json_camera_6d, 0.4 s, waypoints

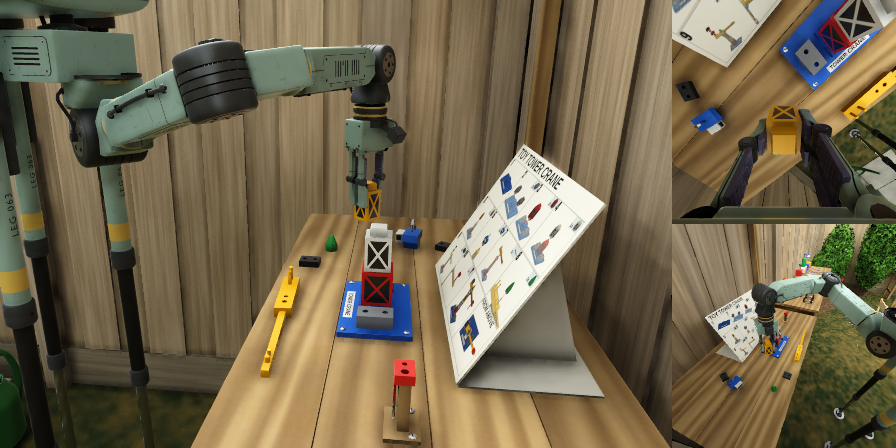R 62 -57 1043, -1 95 31, -77 19 -61, 35. Base. Camera 1173, 1 -95 -31
{"arm": {"position": [0.062, -0.057, 1.043], "rotation": [0.636, 0.246, -0.732, -0.772, 0.188, -0.607], "gripper": 0.035}, "base": [0.000, 0.000, 0.000]}

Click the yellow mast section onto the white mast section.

{"arm": {"position": [0.071, -0.071, 0.916], "rotation": [0.924, 0.131, -0.359, -0.382, 0.279, -0.881], "gripper": 0.025}, "base": [0.000, 0.000, 0.000]}
